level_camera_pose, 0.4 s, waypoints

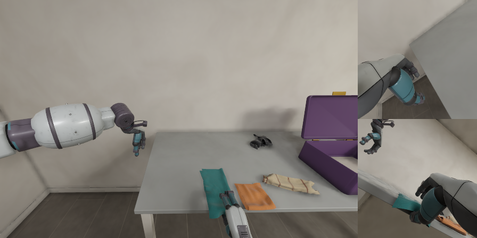R 197 574 354, 0 57 82, 0 -82 57, 56, tips 22 20 153, 30 96 155, 6 97 154. L -221 449 589, 0 99 -17, -3 -17 -99, 56, tips 21 -20 153, 30 -96 154, 6 -97 154. Base. Head 0 24. Camera 1392, 0 41 91, 100 0 0
R549644339500557582500418557056t500500500i500500500m500500500 L445612397500599483497483401056t500500500i500500500m500500500 B500500500 E500500

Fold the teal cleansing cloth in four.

R549638338500557582500418557052t500501500m500498500
